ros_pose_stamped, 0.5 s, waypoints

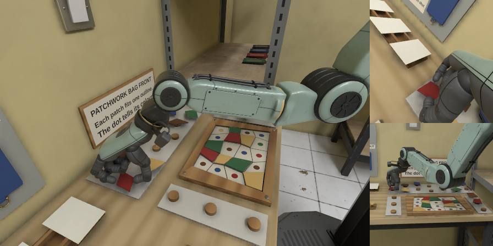R 767 61 4, 2 8 -100, 100 0 3, 25, tips 22 26 129, 22 87 130, 8 53 90, -13 48 79. Base. Camera 606 403 384, 2 -85 -53, -100 1 -4
pose: {position: {x: 0.7674, y: 0.0614, z: 0.0042}, orientation: {x: -0.706, y: -0.708, z: -0.036, w: 0.019}}
gripper: {position: 0.0248}
thumb: {thumb_x: 0.0217, thumb_y: 0.0258, thumb_z: 0.1292}
index: {index_x: 0.0222, index_y: 0.0868, index_z: 0.1303}
middle: {middle_x: 0.0080, middle_y: 0.0526, middle_z: 0.0900}
ring: {ring_x: -0.0133, ring_y: 0.0483, ring_z: 0.0795}
base: {forward: 0.0000, left: 0.0000, turn_left: 0.000}

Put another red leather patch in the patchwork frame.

pose: {position: {x: 0.7673, y: 0.0611, z: 0.0038}, orientation: {x: -0.706, y: -0.707, z: -0.037, w: 0.018}}
gripper: {position: 0.0200}
thumb: {thumb_x: 0.0225, thumb_y: 0.0289, thumb_z: 0.1283}
index: {index_x: 0.0228, index_y: 0.0808, index_z: 0.1303}
middle: {middle_x: 0.0080, middle_y: 0.0519, middle_z: 0.0894}
ring: {ring_x: -0.0133, ring_y: 0.0484, ring_z: 0.0798}
